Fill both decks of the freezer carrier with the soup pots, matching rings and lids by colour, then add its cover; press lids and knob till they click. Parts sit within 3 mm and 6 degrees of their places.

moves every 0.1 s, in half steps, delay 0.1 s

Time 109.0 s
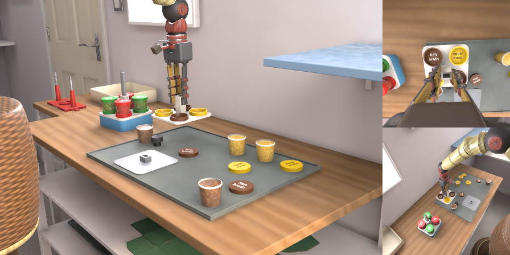C517 R487575593500600500564500423027e419439546

R443416553
R434426557499496502500
R430436562499496502500
R429438566502494501500
R428440565
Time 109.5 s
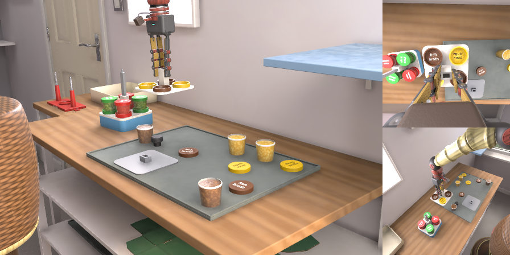C517 R473556607501600500566499424027e406429547

R428442565501496503500
R426448564501496503500
R426454569502494501500
R422464571
R419478572500496500500
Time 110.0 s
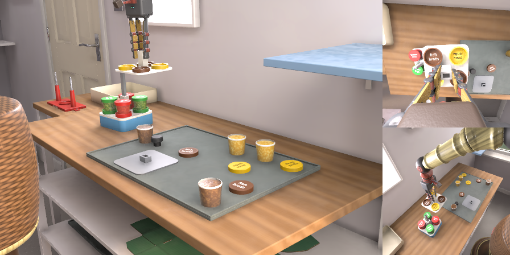C517 R455543624500600500569500427027e395424551

R425490566499496502500
R436498558
R450502546502498501500
R465502531
R477498517502498501500
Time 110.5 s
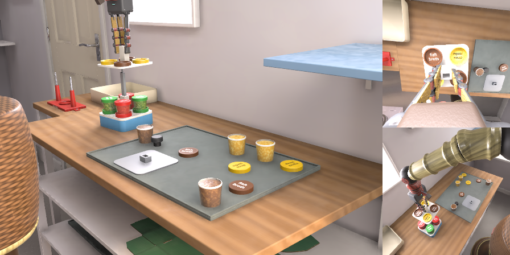C517 R437541641500600499571499429027e388426559

hold
hold
hold
hold
hold
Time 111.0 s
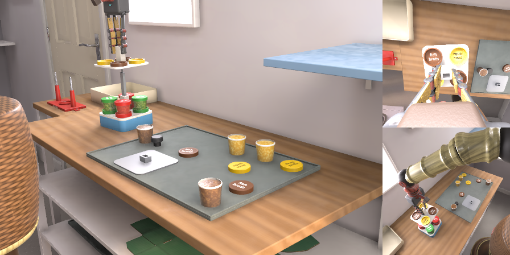C517 R434542643500600500571500430027e388426560

R500496496
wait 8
R499510497
R498524499500498500500
R498530499
R501522498
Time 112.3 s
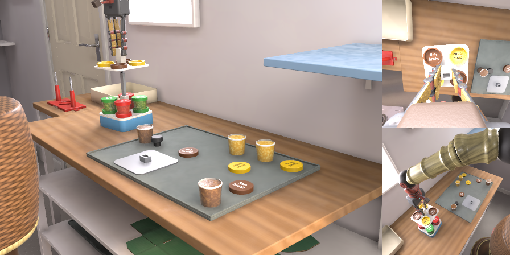C517 R434545643500600500571500430027e388428561

R500516496
R498514495503500499500
R497508496
hold
hold
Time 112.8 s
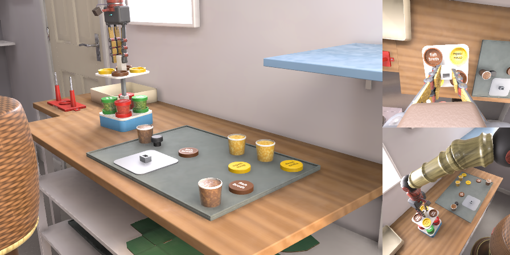C517 R434550643500600501572500430027e389429562

hold
R500512496
R500530496
R500546496
R499548497
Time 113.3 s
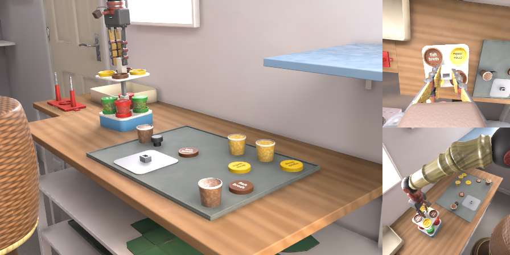C517 R434553643501600501572500430027e389430563

R499552497
R499550497
R499540497500500500500
R500528496
R500520496
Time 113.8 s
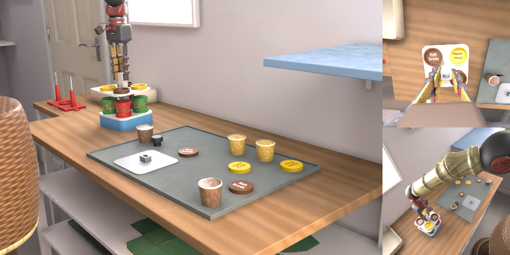C517 R434567644500600500572500430027e392436568

R500518496
R499510497
hold
hold
R499502497500500500540
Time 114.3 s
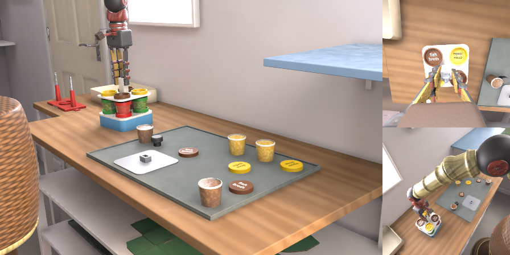C517 R435570644500600500572500430027e393438569

R499502497500500500540
R499502497500500500540
R499502497500500500540
R499502497500500500540
R499498497500500500540
R498494495500500500536
hold
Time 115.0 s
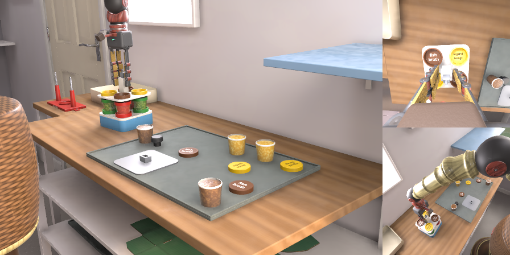C517 R435571644500600500572500430044e393439569

hold
hold
hold
hold
R499484497
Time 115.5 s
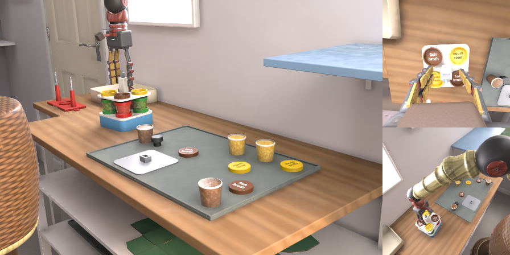C517 R434571644500600500572500430072e393439569

R499464497
R503434495
R505410487
R516400475
R531414456
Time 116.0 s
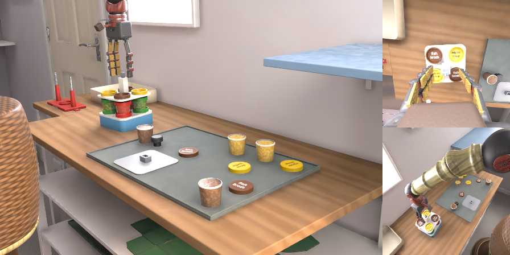C517 R435563643500600500572500430072e391433565

R548446433
R560478416500502500500
R566504409
R567522407500502500500
R566528409498502499500
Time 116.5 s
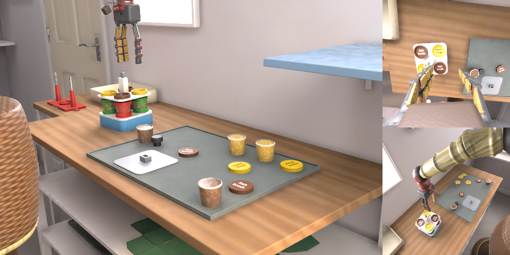C517 R447549627500600501571500430072e393425553

R563530409498502499500
R563530409498502499500
R564530408
R567528407500502500500
R567530407500504500500
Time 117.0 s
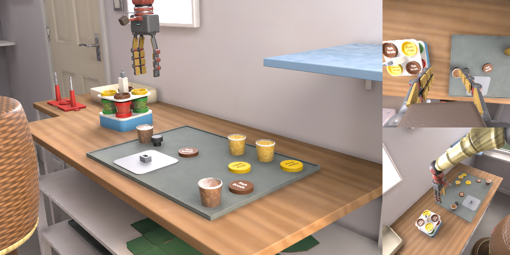C517 R464557604500600500570500429072e402426545

R566530409
R566530409499502497500
R566530409499502497500
R564530408
R563530409498502499500
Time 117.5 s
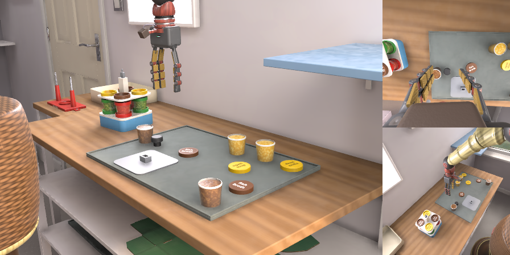C517 R481566581499600501569501427072e412429537

R565530410498504499500
R565530410
R565530410499502497500
R563530409499502497500
R563528409
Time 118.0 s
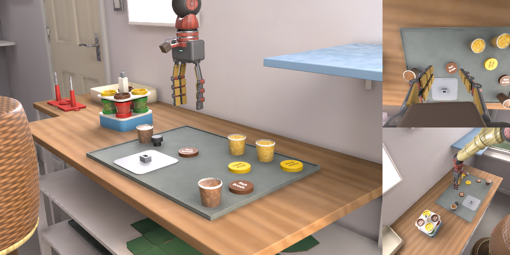C517 R497574559499600501567501426072e424436528

R563530409498502499500
R565528410
R564530412499504497500
R564528412
R559526418
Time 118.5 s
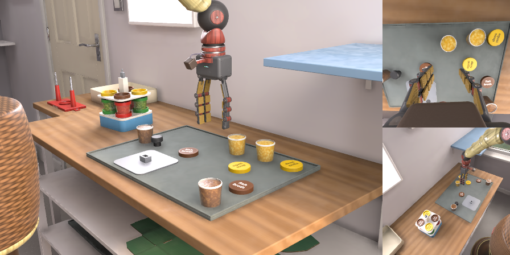C517 R514583536499600501566501425072e436445518

R551522428498502499500
R540518444
R528512458
R515504476
R504498489
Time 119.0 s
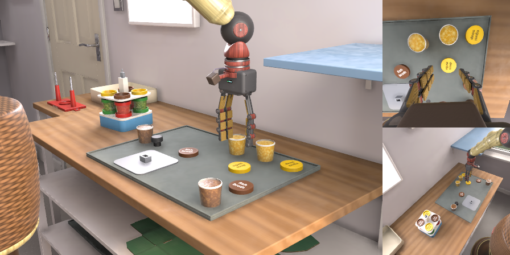C517 R527589519499600501564501423072e445454509

R498496499
hold
hold
hold
hold
R496496503
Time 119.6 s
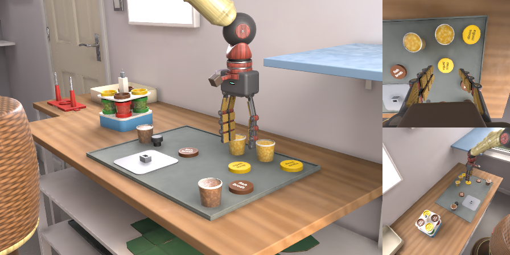C517 R528589518500600500564500423072e445455509

R494496503
hold
hold
hold
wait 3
R497512501
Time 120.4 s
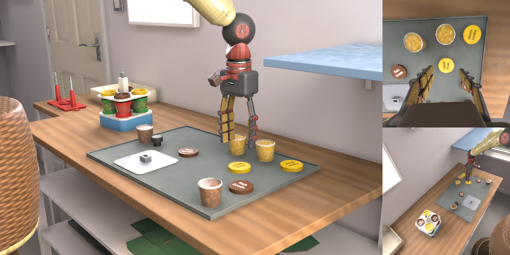C517 R528590518500600500564500423072e445455509

R497530501
R497548501
R499554502
R497550501
R497538501
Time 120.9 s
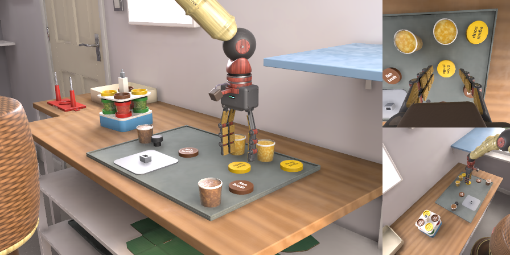C517 R528600518499600500564501423072e448461509

R497524501
R496520500
hold
R498502499
hold
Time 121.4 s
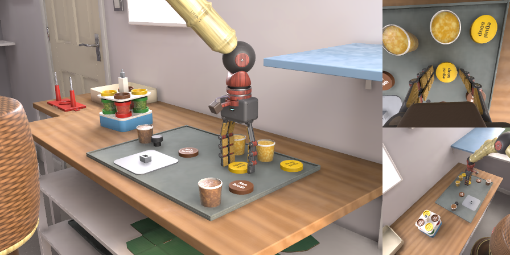C517 R528606518499600500564500423072e450466510

hold
hold
R497496501501500498460
R497496501501500498460
R496496500500500500460
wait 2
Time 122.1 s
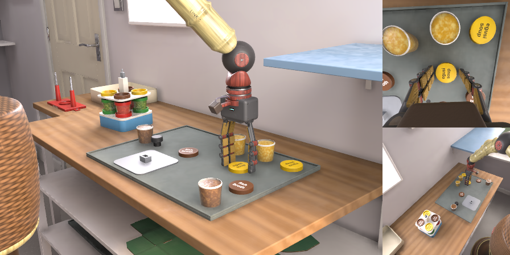C517 R528606518500600501564500423071e450465510

R497496501500500500460
R497496501500500500460
R498496499500500500490
R498496499498500499490
R498496499498500499490
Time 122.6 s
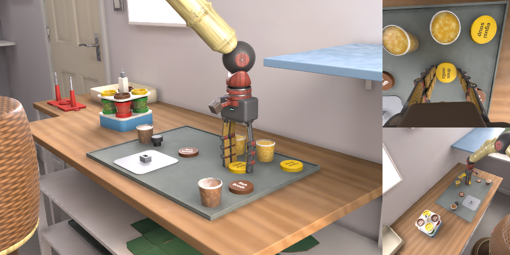C517 R528606518500600500564501423058e450466510

R497486501
R496468503
R499446513
R501430532
R504426555
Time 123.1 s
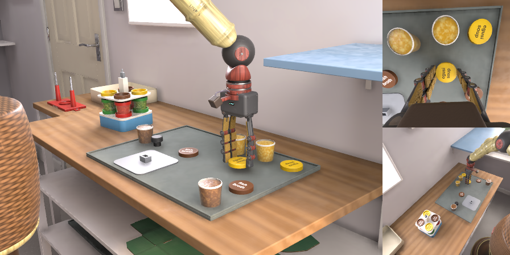C517 R528601519500600500564500423058e448462510

R504430575
R507442586502500501500
R507450591
R507458583
R505464574
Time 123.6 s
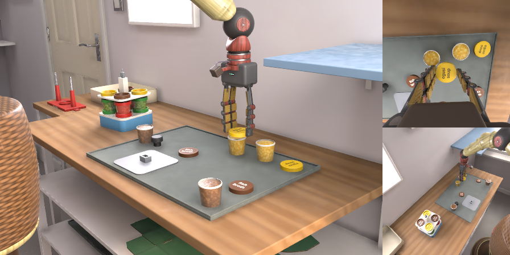C517 R530586537500600500564500423058e445456519

R505470557
R502478542
R498486524
R499492511
hold
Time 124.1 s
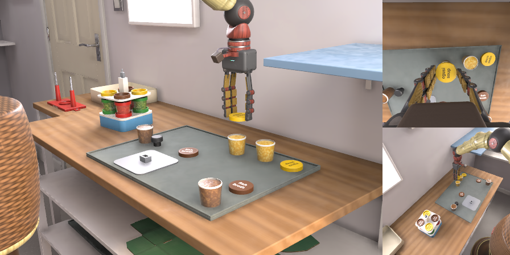C517 R531580551500600500564500423058e444456525

hold
hold
R496496500
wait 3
R493512496
R489528492
R483546489
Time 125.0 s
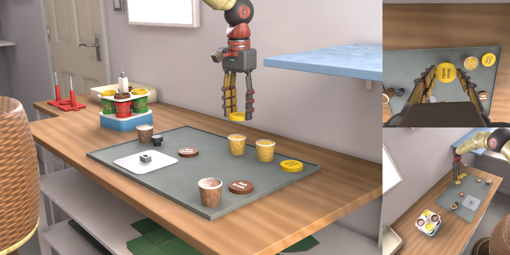C517 R531581551500600500564500423058e444456525

R487550491
R489544494
R494530499
R496518500
R496516500
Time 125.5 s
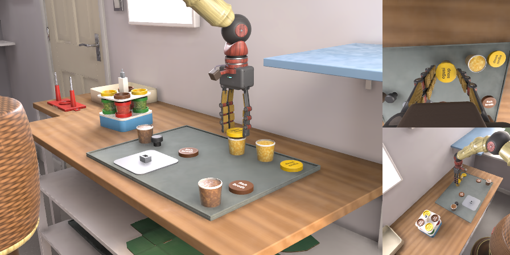C517 R529592549500600500564500423058e446461525

hold
hold
hold
hold
R496508500
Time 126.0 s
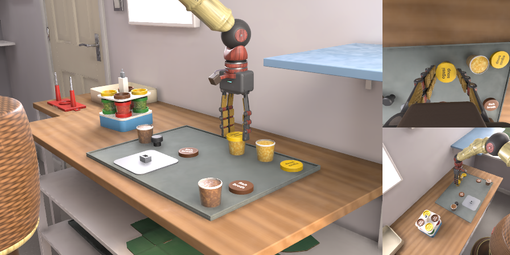C517 R529595549500600500564500423058e447463526

R496518500
R496526500
R496534500
R496536500
hold
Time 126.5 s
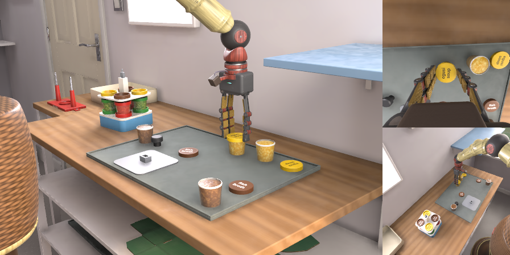C517 R529596549500600501564500423058e448464526

hold
hold
hold
R494504499
R493482501
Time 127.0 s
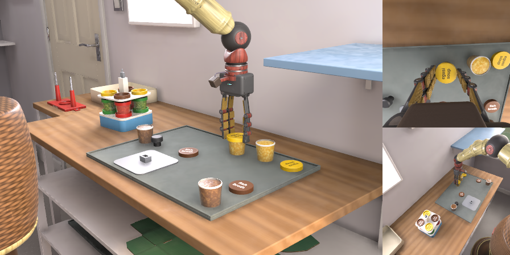C517 R529596549500600500564500423058e448465526

R478456511
R460430524
R433422543
R414434558
R409450566
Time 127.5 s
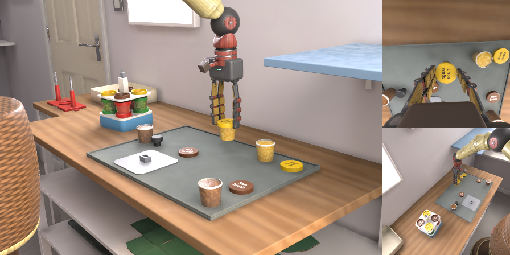C517 R520585555501600501564500423057e441454527

R408460568
R408462568
R405462569
R404460571
R404460571
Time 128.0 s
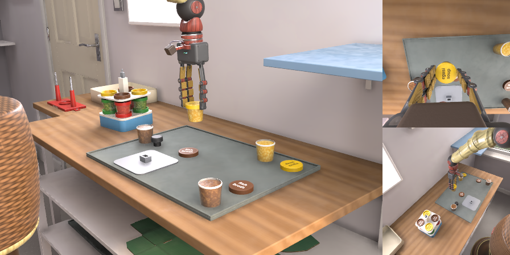C517 R500576571501600500564500423057e425440534

R405460569
R405462569
R407462570
R408462568
R408460568
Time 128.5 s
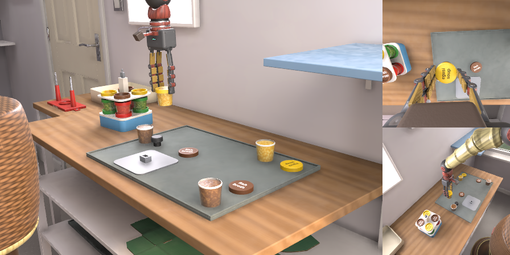C517 R474566590501600500564499423057e410430540

R408460568
R405460569
R406462567
R408460568
R408462568
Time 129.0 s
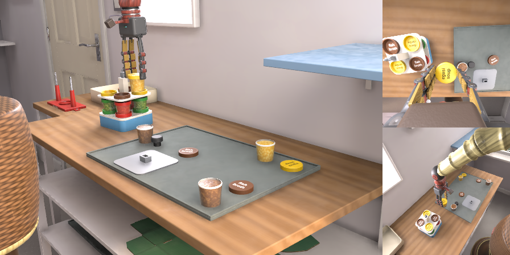C517 R450557607501600500564499423057e395424545

R410462569
R410464572
R417470580
R423478586
R441492586
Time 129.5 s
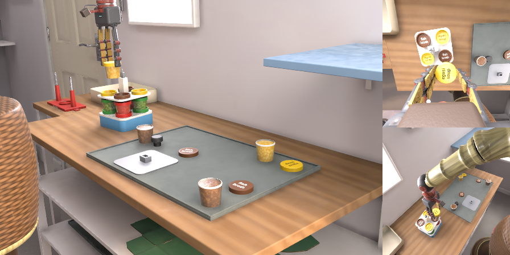C517 R428550626501600500564499423057e384421550

R458500580
R478508561
R491506541
R497502519
hold
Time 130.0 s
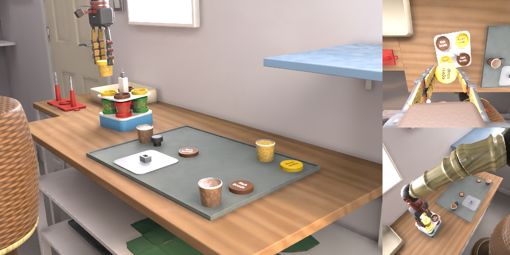C517 R420551643500600500564499423057e382426560

R499496497
hold
hold
hold
hold
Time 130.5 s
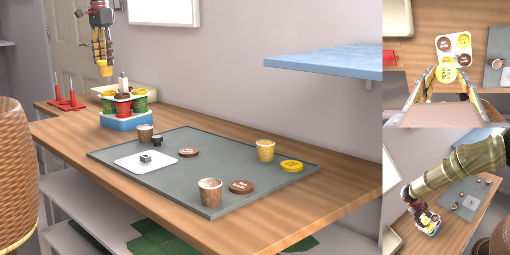C517 R420551643500600500564500423057e382427561

R503496495
hold
hold
hold
hold
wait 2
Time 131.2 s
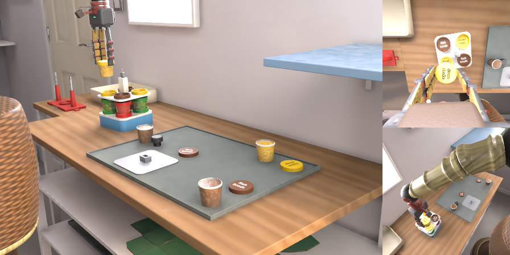C517 R420551643500600500564500423057e382427561

hold
R500494496
hold
R498494495
hold
Re507502516
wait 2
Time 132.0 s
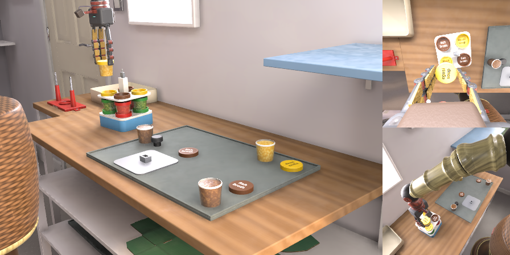C517 R420551643500600500564500423057e382426561

hold
hold
hold
R501516498
R503538499
R502558496
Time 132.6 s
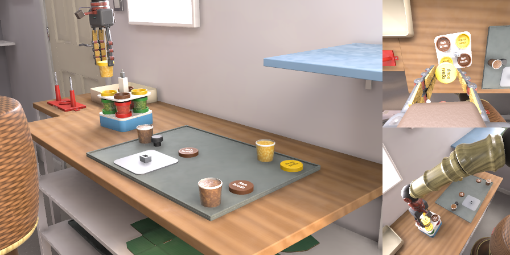C517 R420553643500600500564500423057e382426561

R501560498
R499550497
R497536496
R498526495
R498520495
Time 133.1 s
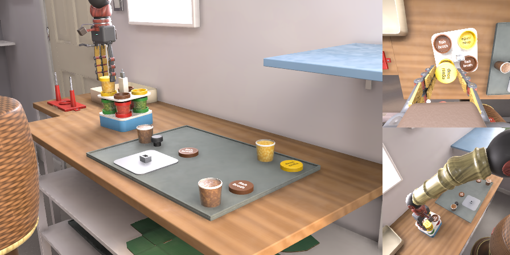C517 R421567643500600500564500423057e385433567

R502512496
R501502498
hold
hold
R499500497500500500514
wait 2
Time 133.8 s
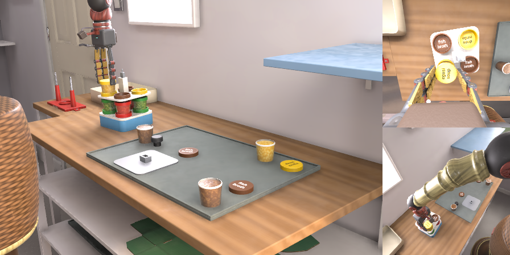C517 R421569643501600500564500423057e385434568

hold
hold
hold
hold
hold
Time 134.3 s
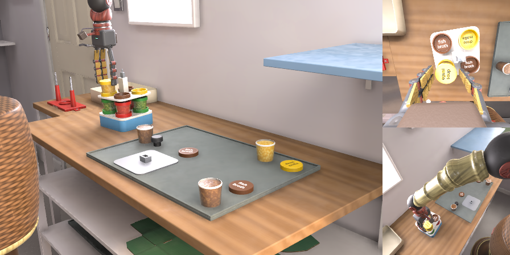C517 R421569643501600500564500423071e385434568

R500484496
R500464496
R507436488
R516416475
R534422455
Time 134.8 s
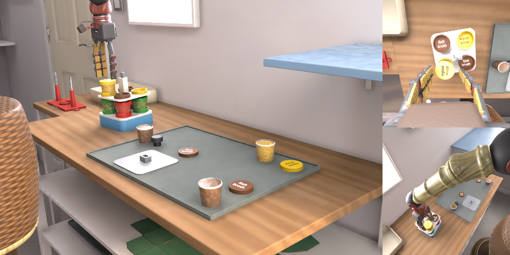C517 R421561642501600500564500423072e384431565

R550448434
R563486418
R570512413
R570532411
R568536410
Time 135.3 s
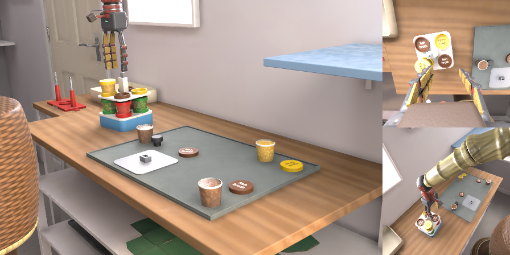C517 R436555624500600501564500423072e388424553

R568536410
R568538410
R570538411
R570538411
R568538410
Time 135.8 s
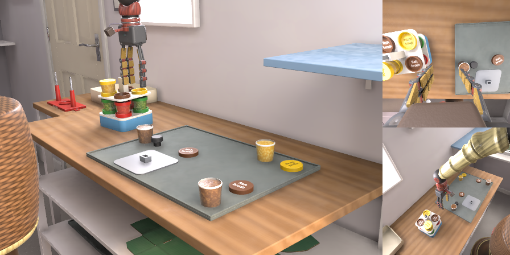C517 R453565602500600501564501423072e397425546

R568538410
R570536411
R570538411
R570538411
R568538410
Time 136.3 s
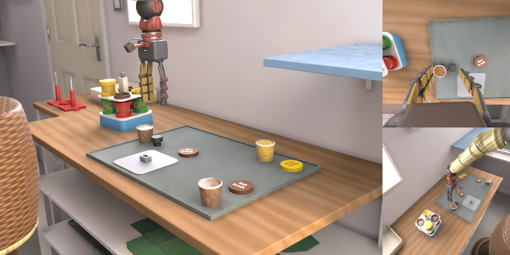C517 R471576580500600501564501423072e409430539

R568536410
R570536411
R566534418
R557532426
R543524442
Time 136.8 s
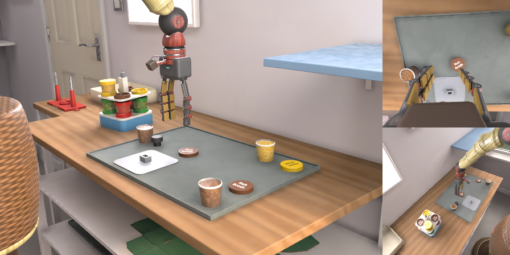C517 R488586558499600501564501423072e422437531

R530516457
R518506476
R506500489
hold
hold
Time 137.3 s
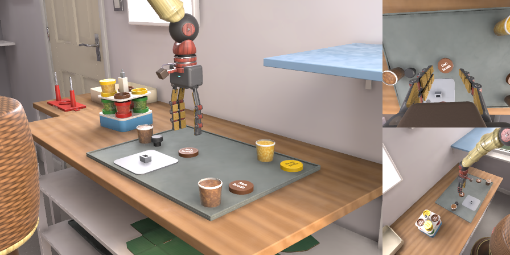C517 R494589550500600501564501423072e428441526

hold
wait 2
R497498501
R496498503
hold
hold
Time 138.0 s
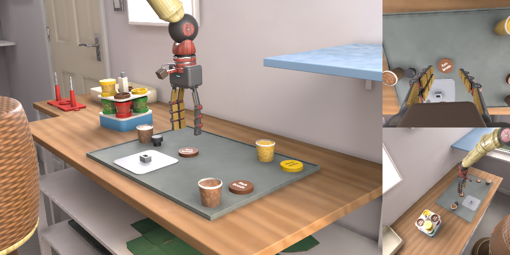C517 R494590551500600500564500423072e428441527

R497496501
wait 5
R497512501
R496530500
R496550500
R498554499
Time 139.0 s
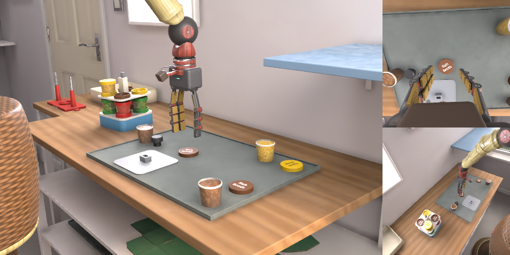C517 R493593551500600500564500423071e429443527

R498550499
R496538498
R497528501
R497520501
R497510501
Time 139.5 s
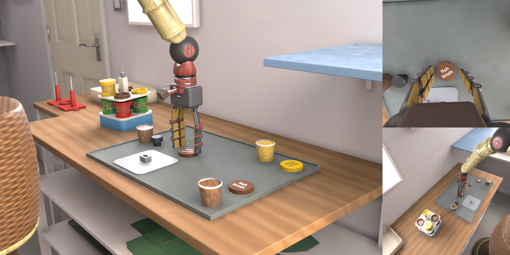C517 R493605551500600500564500423072e434451529

R496502498
hold
hold
hold
R497498501500500500460
